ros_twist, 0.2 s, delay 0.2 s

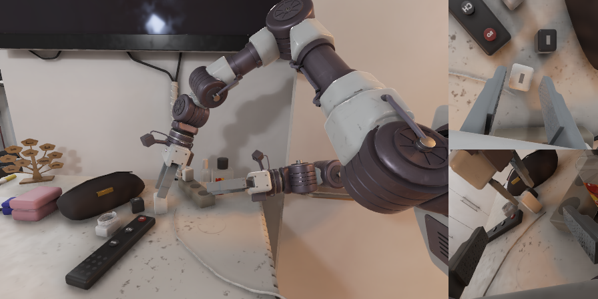R 308 473 73, -7 99 -16, 87 -1 -49, 103. L 303 616 57, -16 34 -92, 91 42 -1, 43. Camera -218 417 320, 96 6 -26, 7 -100 2

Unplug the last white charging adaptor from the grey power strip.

right_twist: {linear: {x: 0.000, y: 0.000, z: 0.000}, angular: {x: 0.00, y: 0.00, z: 0.00}}
right_gripper: {position: 0.104}
left_twist: {linear: {x: 0.205, y: -0.038, z: 0.072}, angular: {x: -0.10, y: -0.10, z: 0.36}}
left_gripper: {position: 0.043}
